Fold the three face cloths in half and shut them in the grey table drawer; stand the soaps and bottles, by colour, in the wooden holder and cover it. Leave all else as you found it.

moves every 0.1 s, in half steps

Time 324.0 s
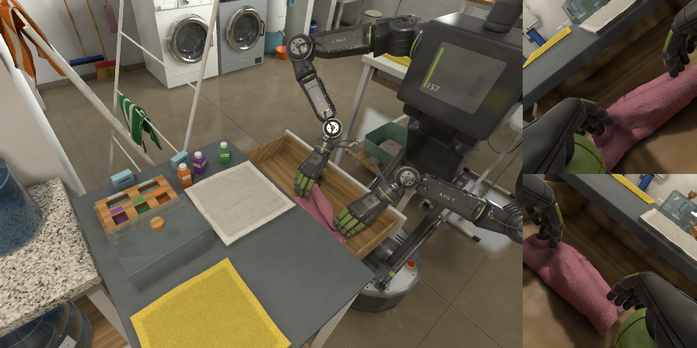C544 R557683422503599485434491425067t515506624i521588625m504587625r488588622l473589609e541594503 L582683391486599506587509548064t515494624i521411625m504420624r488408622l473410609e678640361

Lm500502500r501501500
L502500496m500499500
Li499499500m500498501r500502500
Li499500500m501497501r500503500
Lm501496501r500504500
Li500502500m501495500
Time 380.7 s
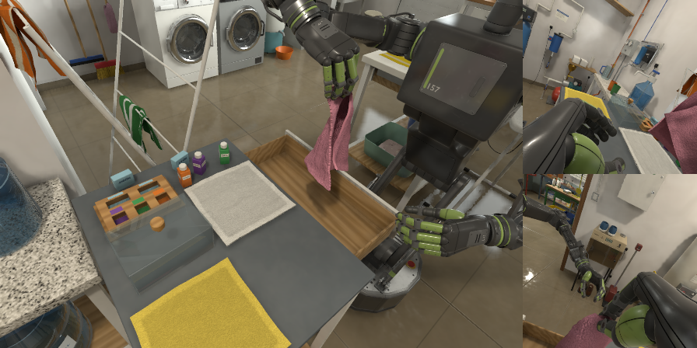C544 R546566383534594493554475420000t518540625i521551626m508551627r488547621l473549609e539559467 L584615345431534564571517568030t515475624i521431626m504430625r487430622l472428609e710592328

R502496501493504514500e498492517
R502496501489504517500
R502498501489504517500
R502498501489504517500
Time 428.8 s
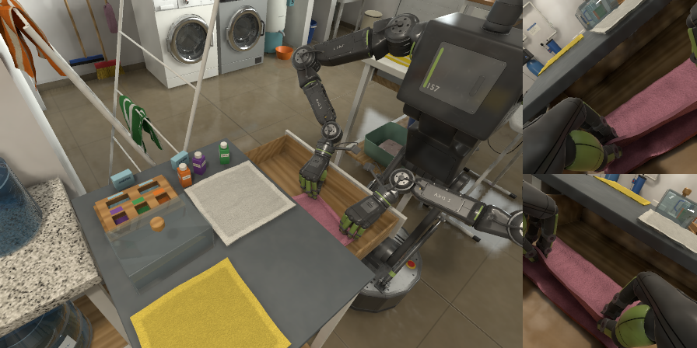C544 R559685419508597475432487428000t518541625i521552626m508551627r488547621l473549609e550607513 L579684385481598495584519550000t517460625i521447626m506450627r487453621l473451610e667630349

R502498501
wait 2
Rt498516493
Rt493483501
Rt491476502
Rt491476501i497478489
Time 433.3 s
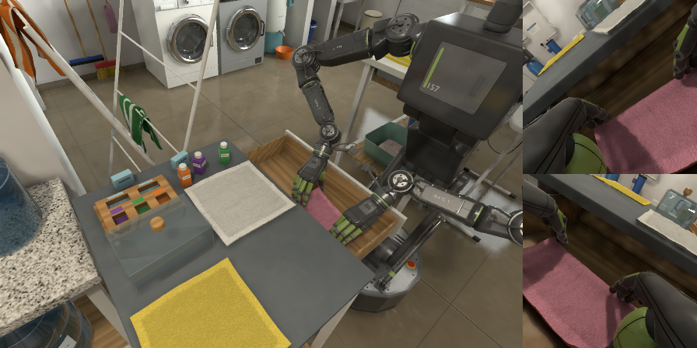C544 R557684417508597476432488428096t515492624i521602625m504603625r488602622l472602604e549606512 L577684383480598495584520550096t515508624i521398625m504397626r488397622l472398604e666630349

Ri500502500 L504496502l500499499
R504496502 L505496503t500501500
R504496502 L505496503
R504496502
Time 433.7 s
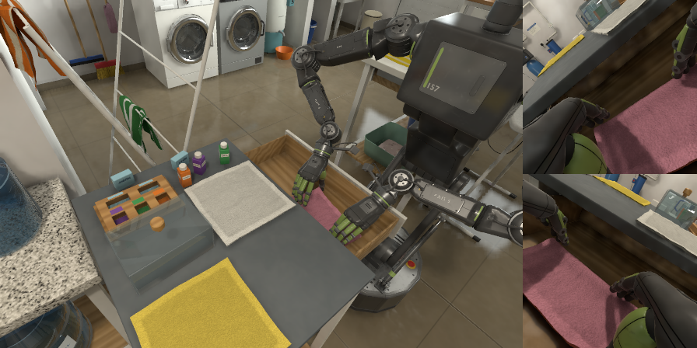C544 R557684417508597476432488428096t515490624i521604625m504604625r488605622l472603603e549606512 L577684384481598495584519550096t515511623i521396625m504396626r488395622l472400604e667630349

hold
hold
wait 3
R504494502 L504494502
R505488503 L507488504
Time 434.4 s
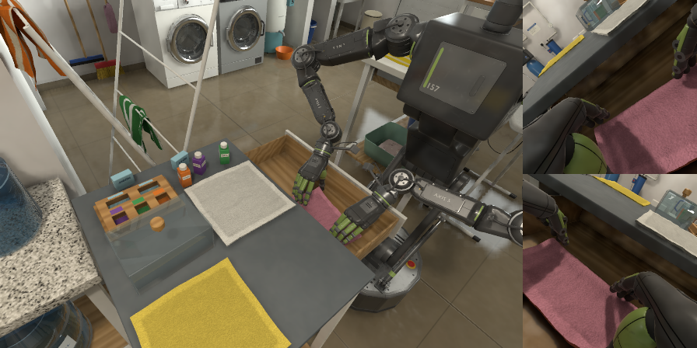C544 R557683418508597476432488428096t515490624i521604625m504604625r488605622l472603603e549606513 L578683384480598495584520550096t515511624i521396625m504396626r488395622l472400605e667630349

R507482504 L507484504
R507478504 L505480503
R505478503e493484501 L504476502
R504476502 L504476502
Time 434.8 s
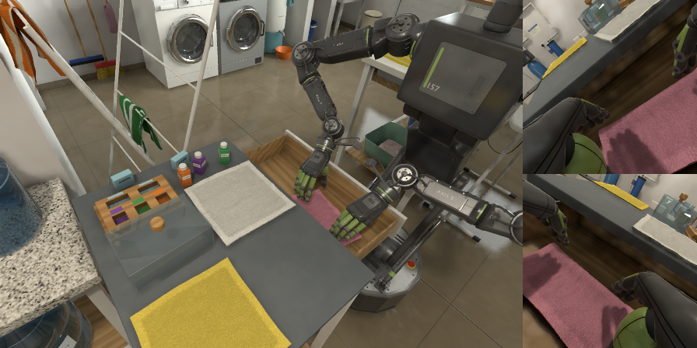C544 R558680419508597476432488428096t515490624i521604625m504604625r488605622l472603603e549604514 L578679385480598495584520550096t515511624i521396625m504396626r488395622l472400605e667629348

R502476501 L504476500
R504476500 L504476500
R504476500 L502476501
R503476499 L502478501e491490491
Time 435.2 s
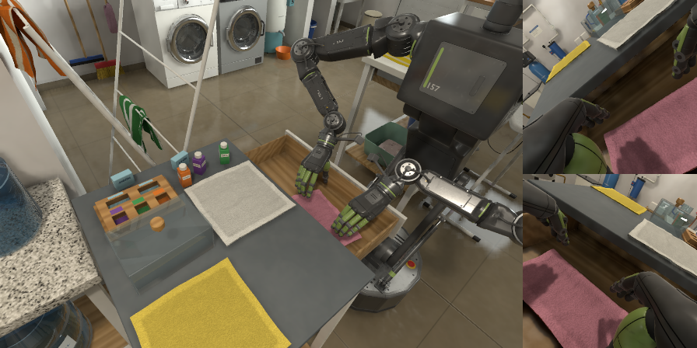C544 R558675419508597476432488428096t515490624i521604625m504604625r488605622l472603603e548601515 L578675385480598495584520550096t515511624i521396625m504396626r488395622l472400605e667628347

R500480500 L502480501
R502486501 L503484499
R502490501 L503492499
R503496499
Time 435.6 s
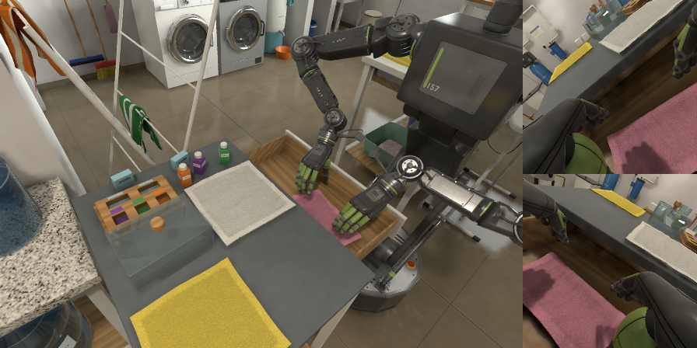C544 R558672419508597476432488428096t515490624i521604625m504604625r488605622l472603603e547600515 L579672385481598495584520550096t515511624i521396625m504396626r488395622l472400605e666627346

hold
R503498499
hold
Ri499500500m500494500r500498500
Rt500499500i497501500m500468494r500479500l501492503
Rt500498499i495501499m501446472r500451487l504464505
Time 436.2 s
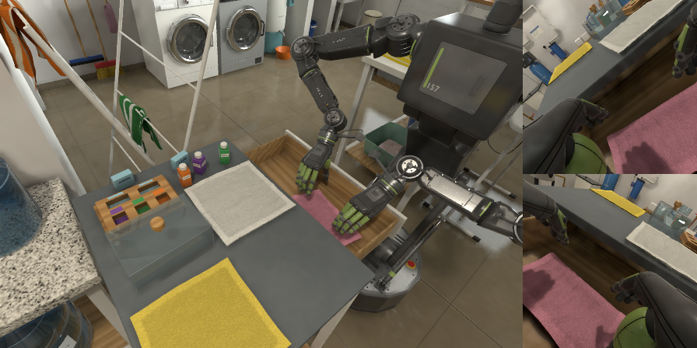C544 R558672419508597476432488428091t515489623i519605624m504585623r488593623l472598605e547600515 L578672385481598495584520550096t515511624i521396625m504396626r488395622l472400605e666627346

Ri495501499m502449455r502439457l507440485
Ri498502499m501471460r502457447l506447461
Ri498504498m500491475r502482461l503472453
Rm501498494r501498485l501494472
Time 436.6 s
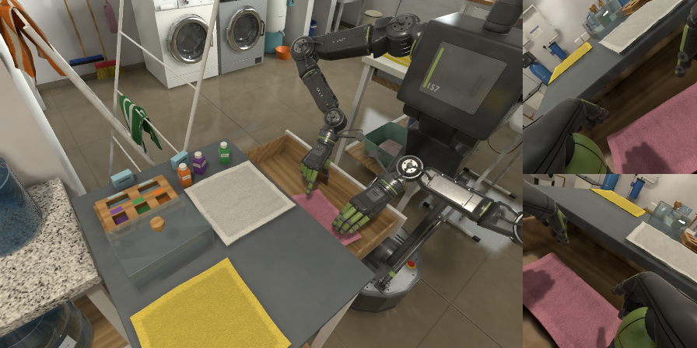C544 R558672419508597476432488428070t515488623i516603625m506544579r490540572l478538572e547600515 L578672385481598495584520550096t515511624i521396625m504396626r488395622l472400605e666627346

Ri499503499m500499495l500500488
Rr500501496l501500496
Rm500500497
Rr500500498
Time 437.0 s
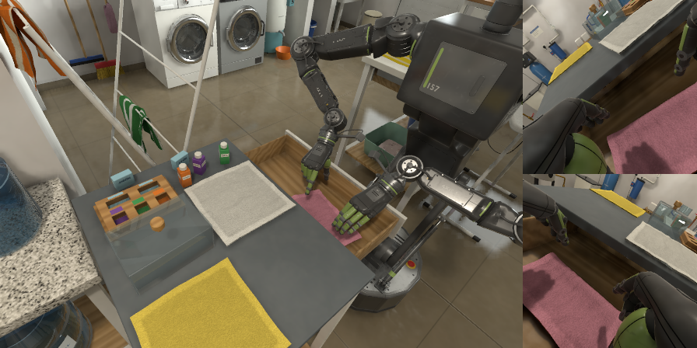C544 R558672419508597476432488428072t515488623i515605624m506543575r490540567l479539560e547600515 L578672385481598495584520550096t515511624i521396625m504396626r488395622l472400605e666627346

R503498499500498500500t500508502i500495502r500500499
R503498499502494501500t500518502i500489502r500500499
R502498501503488504500i500489501
R503498499503478504500t500512500i500488500
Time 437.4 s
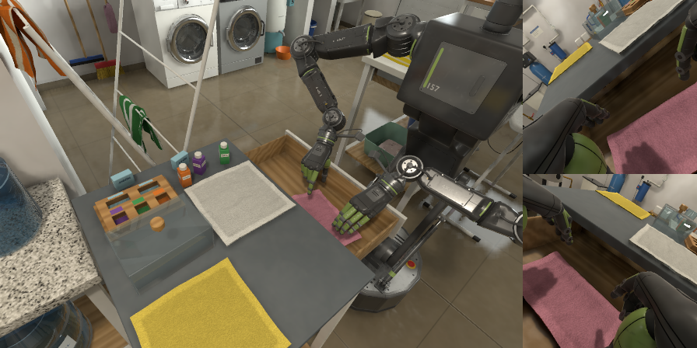C544 R558672419508597477435488425052t515502625i515595626m506543574r490540566l479539560e547599515 L578672385481598495584520550096t515511624i521396625m504396626r488395622l472400605e666627346

R503498499505470503500t500510500i500490500
R504498500507468504500t500512500i500488500
R507498499506468505500t500513500i500488500
R507500499504468504500i500489500
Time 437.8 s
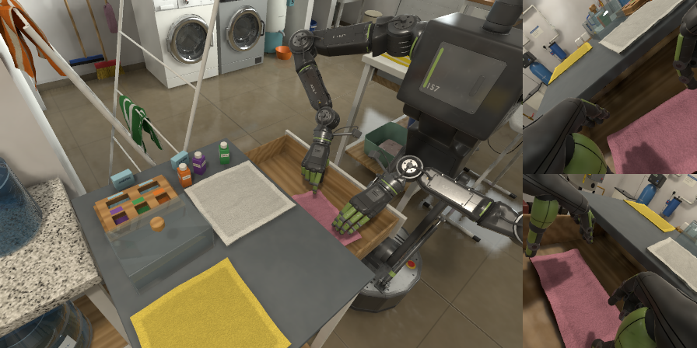C544 R559672419510598484457490410030t515517625i515580626m506543574r490540566l479539560e545594514 L578672385481598495584520550096t515511624i521396625m504396626r488395622l472400605e666627346

R507500499505468503500t500501500i500497500e484470479
R507500499507468504500t501513498i501486498m500500498r500500498l500501498
R507500499506468505500t500500499i500497500m501500500r500500499l500501500
R512500499504468504500t501514497i501483497m500500498r500500498l500500499
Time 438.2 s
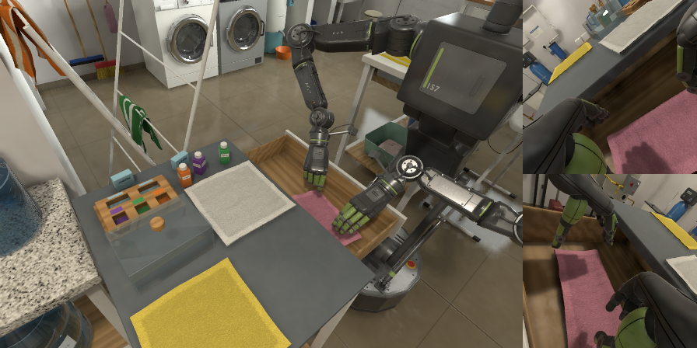C544 R560673419510599491481493402018t515524624i516570625m506543573r490540565l479540559e542588510 L578672385481598495584520550096t515511624i521396625m504396626r488395622l472400605e666627346

R509500500504468504500t500495501i499503501m500500501r500500501l500500501
R511504501504468504500t500496501
R511508501504468506500l500500501
R513512500504468506500
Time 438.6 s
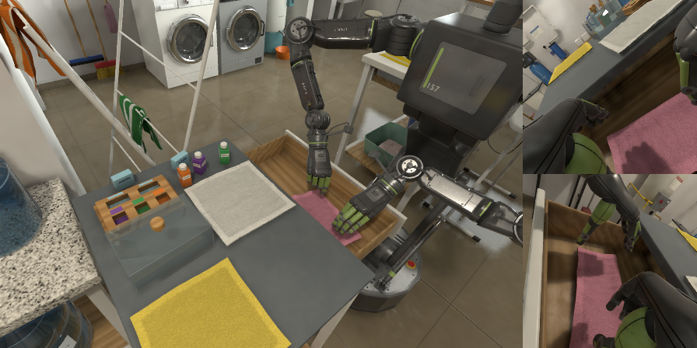C544 R562674419507600496505496400022t515521624i515572626m506543574r490540566l479539559e539581503 L578672385481598495584520550096t515511624i521396625m504396626r488395622l472400605e666627346

R513516500502468505500
R515520501502466505500
R515522501504468506500
R517524502503468508500
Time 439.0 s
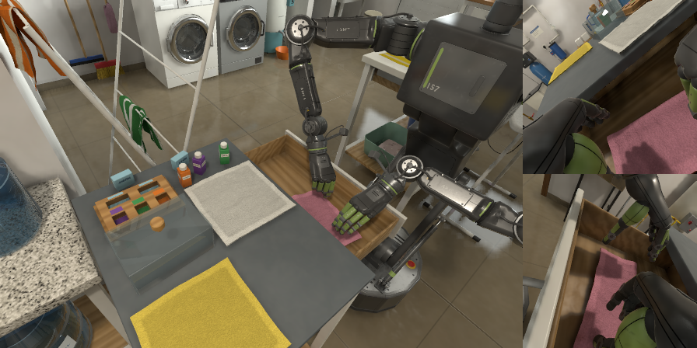C544 R564679419504600499527498404023t515520624i515573626m506543574r490540566l479539560e536577491 L578672385481598495584520550096t515511624i521396625m504396626r488395622l472400605e666627346

R516526504501468507500
R514522503500474504500
R513516502501482503500
R508508502502490501500
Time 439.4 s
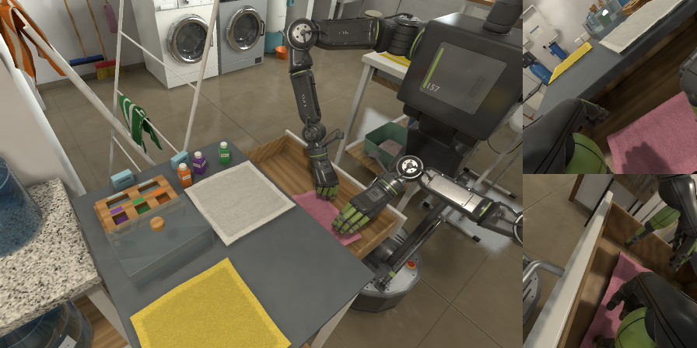C544 R567684420500600500546500411023t515520624i515573626m506543574r490540566l479539560e536576482 L578672385481598495584520550096t515511624i521396625m504396626r488395622l472400605e666627346

R504502500
hold
R502498501
R502498501
R504502502
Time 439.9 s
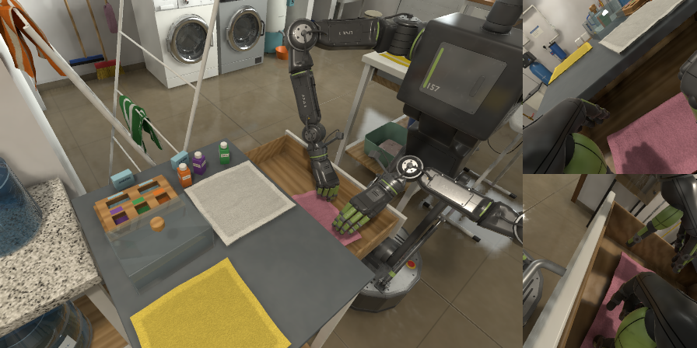C544 R567684420500600500547500411023t515520624i515573626m506543574r490540566l479539560e536576481 L579672385480598495584520550096t515511624i521396625m504396626r488395622l472400605e666627346

R507508504
R505510503
R503508499
R503504499
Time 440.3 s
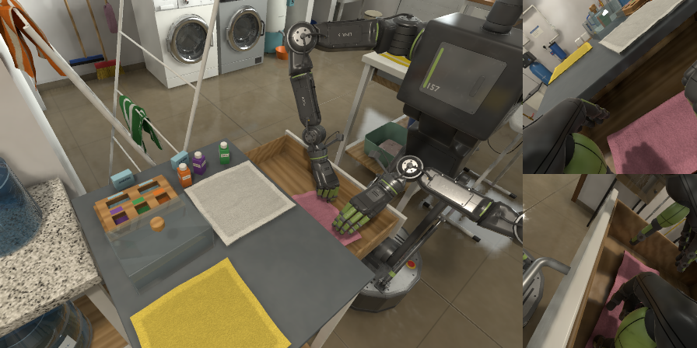C544 R568687420500600500546500411023t515520624i515573626m506543574r490540566l479539560e537578481 L579672385481598495584520550096t515511624i521396625m504396626r488395622l472400605e666627346

hold
hold
R502498501
R502500501
R502502501
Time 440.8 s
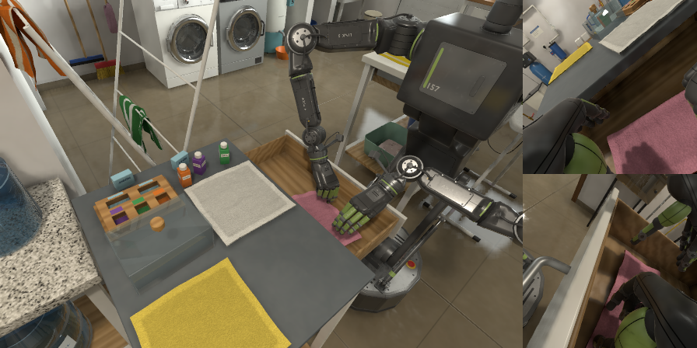C544 R568687420500600500546500411023t515520624i515573626m506543574r490540566l479539560e537579481 L579672385481598495584520550096t515511624i521396625m504396626r488395622l472400605e666627346

R502502501
R502502501
R502502501
R503502499
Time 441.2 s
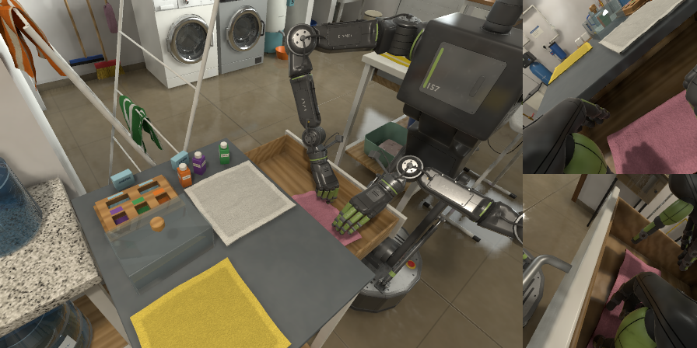C544 R568688420500600500546500411023t515520624i515573626m506543574r490540566l479539560e537579481 L579672385481598495584520550096t515511624i521396625m504396626r488395622l472400605e666627346

R503504499
Ri500501500
hold
Rt500501500
hold
Ri500502500
Rt500505500i500495500
R503502499
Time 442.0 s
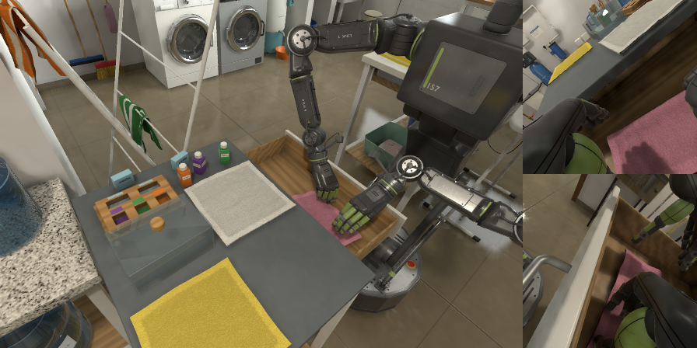C544 R568688420500600500546500411023t515520624i515572625m506543574r490540566l479539560e537580481 L579672385480598495584520550096t515511624i521396625m504396626r488395622l472400605e666627346

R504502497t500505500
R504502497t500505500i500494500
R504502497t500505500i500494500
R504502496t500505500i500494500
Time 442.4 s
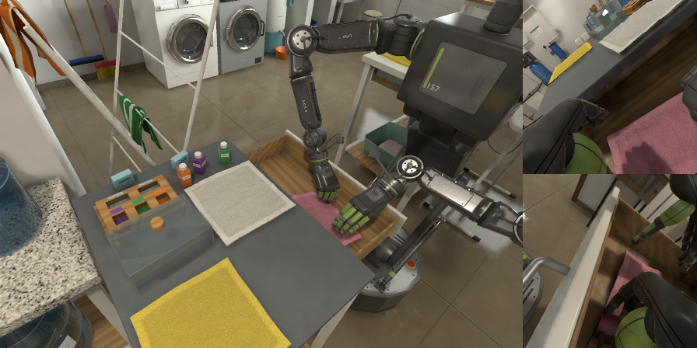C544 R569688419500600500546500411015t515525625i515566626m506543574r490540566l479539560e537580480 L579672385480598495584520550096t515511624i521396625m504396626r488395622l472400605e666627346

R504502496t500505500i500493500
R504502496t501506500i501493500
R504502496i501493500
R504502497t500506500i501492500
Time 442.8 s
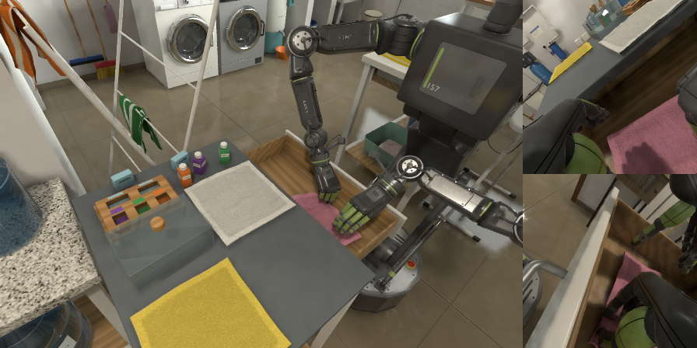C544 R569688418500600500546500411006t515530625i516559626m506543574r490540566l479539560e537580480 L579672385480598495584520550096t515511624i521396625m504396626r488395622l472400605e666627346

R504502497t500506499i501492499
R504502496t500506499i501491498
R504502496t500503499i501491497
Rt502515496i503485495m500500499r500500499l500500499
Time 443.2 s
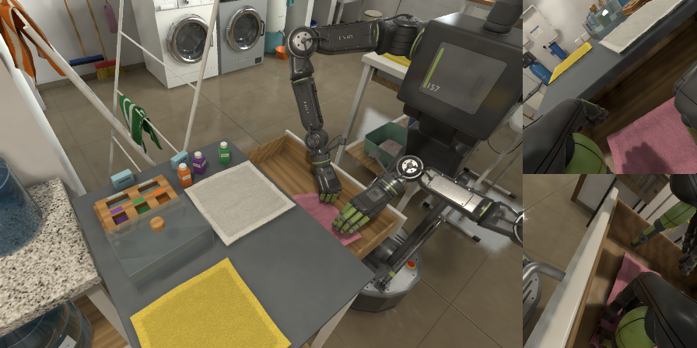C544 R570688417500600500546500411004t514530625i516554626m506543574r490540566l479539560e537580479 L579672385480598495584520550096t515511624i521396625m504396626r488395622l472400605e666627346

Rt503529489i505473487m500500497r500500497l500500497
Rt506541481i508463478l501500497
Rm500500497r500500497
Rm500500497r500500497l501501498
R502502501m500500497l501500498
Rt506538481i508465478m500500497r500500497l500500498
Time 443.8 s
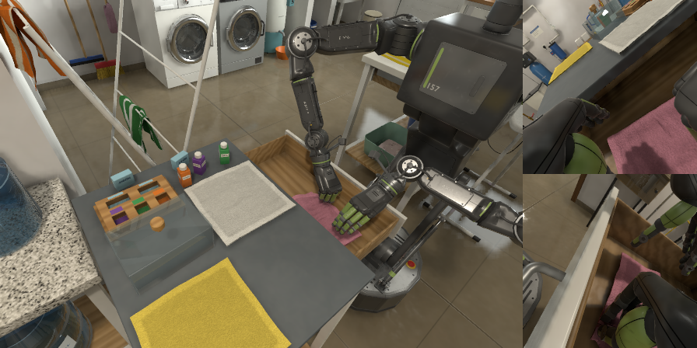C544 R570688417500600500546500411000t514534624i517549625m506543569r490540561l479540555e537581479 L579672385480598495584520550096t515511624i521396625m504396626r488395622l472400605e666627346

Rm500500497r500500497l500500498
Rm500500497l500500498
Rt506539481m500500497r500501497l500501498
Rm500500497l500501498
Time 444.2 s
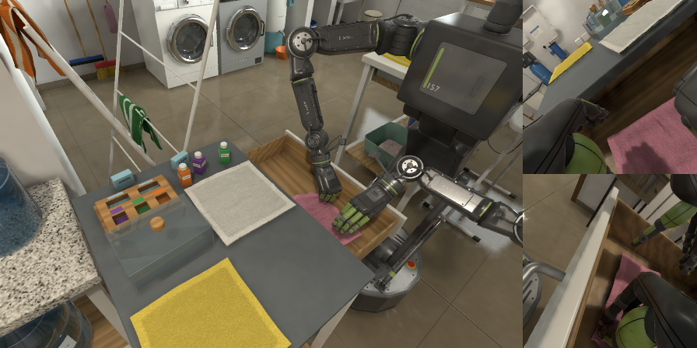C544 R570688417500600500546500411000t514534624i517549625m506543566r490540559l479540553e537581479 L579672385480598495584520550096t515511624i521396625m504396626r488395622l472400605e666627346

Rm500501498
R502498501i508465477m500501498r499501499l500501499
Rl500501499
Rm500501499r500501499
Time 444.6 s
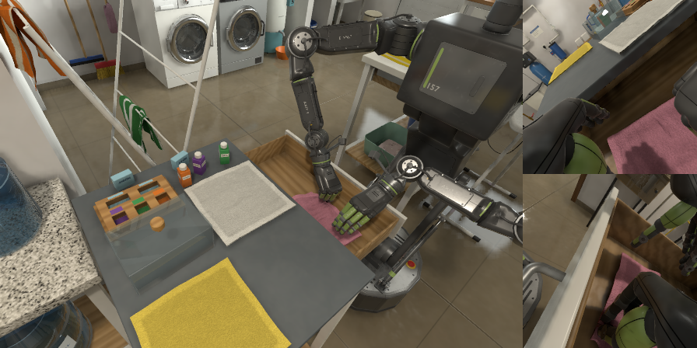C544 R570688417500600500546500411000t514534624i517549625m506544563r490541557l478541551e537581479 L579672385481598495584519550096t515511624i521396625m504396626r488395622l472400605e666627346

Rr500502499
Re501508507
hold
hold
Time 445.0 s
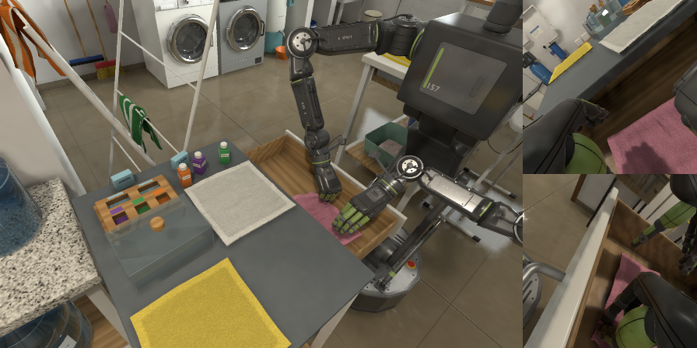C544 R570688417500600500546500411000t514534624i517549625m506545562r490543556l478542551e537581480 L579672385480598495584520550096t515511624i521396625m504396626r488395622l472400605e666627346

Re500506509
hold
Re501512516
Re503520521
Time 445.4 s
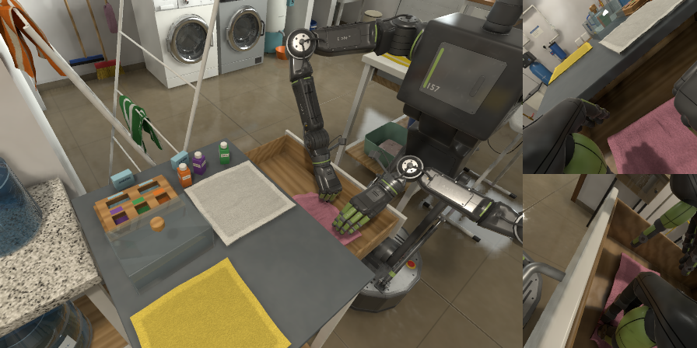C544 R570688417500600500546500411000t514534624i517549625m506545562r490543556l478542551e537583482 L579672385480598495584520550096t515511624i521396625m504396626r488395622l472400605e666627346

Re504528527
Re506532532
R504500500e509536536
Re511538537
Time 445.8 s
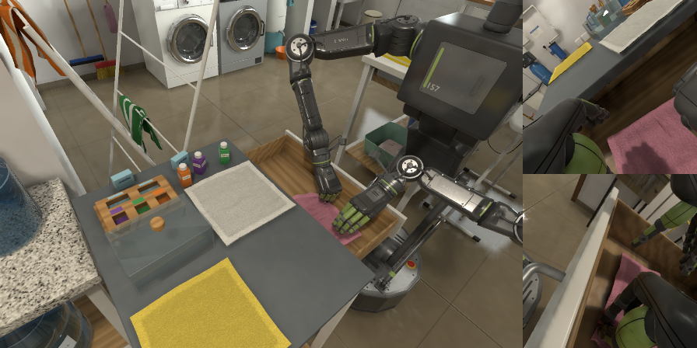C544 R570688417500600500546500411000t514534624i517549625m506545562r490543556l478542551e538590490 L579672385480598495584520550096t515511624i521396625m504396626r488395622l472400605e666627346

Re514542538
R503498499e517544538
Re519542534
Re521542533
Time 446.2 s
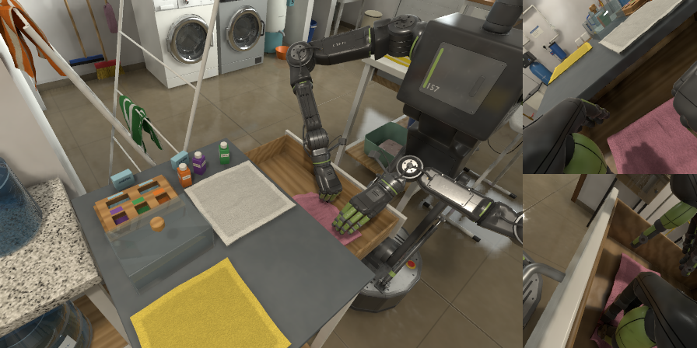C544 R570688417500600500546500411000t514534624i517549625m506545562r490543556l478542551e542599498 L579672385481598495584519550096t515511624i521396625m504396626r488395622l472400605e666627346

Re523542530
Re520534523
R500496500
R500492500
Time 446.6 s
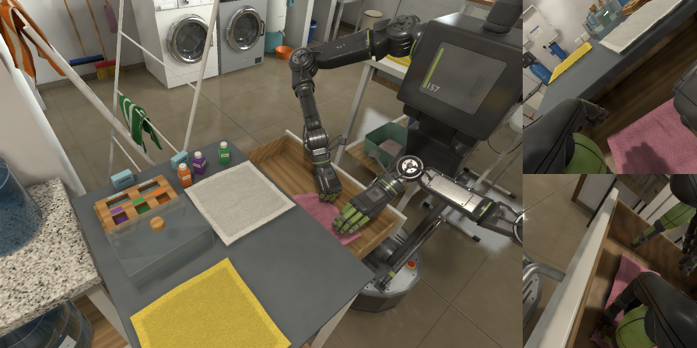C544 R570688417500600500546500411000t514534624i517549625m506545562r490543556l478542551e546605503 L579672385481598495584520550096t515511624i521396625m504396626r488395622l472400605e666627346

R500486500499500502500
R500482500
R500478500
R501478498
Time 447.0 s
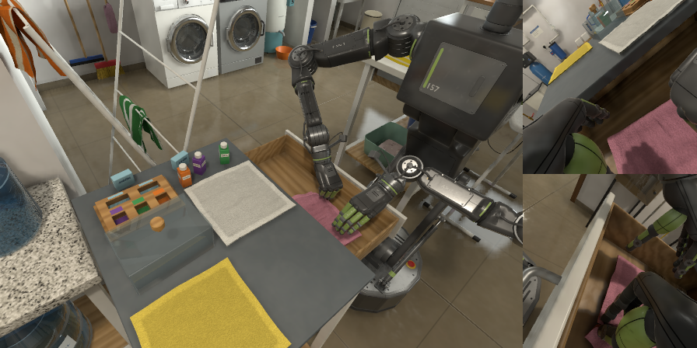C544 R569685417500600500546500411000t514534624i517549625m506545562r490543556l478542551e545604504 L578672385481598495584519550096t515511624i521396625m504396626r488395622l472400605e666627346

R498480499500498500500
R496480498
R492480498
R492482498500498500500
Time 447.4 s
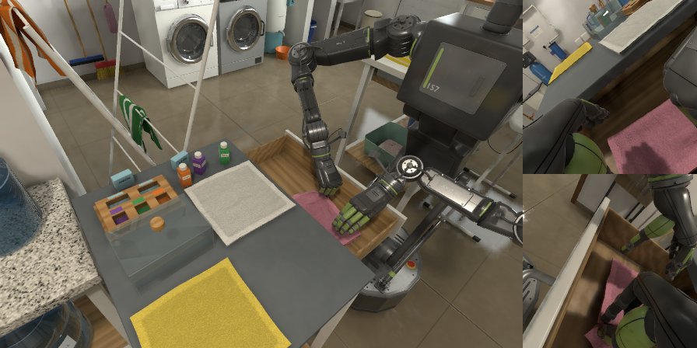C544 R568681416500600500547500412000t514534624i517549625m506545562r490543556l478542551e544602504 L578672385481598495584520550096t515511624i521396625m504396626r488395622l472400605e666627346

R490486497
R488492496
R486496497
R486498497
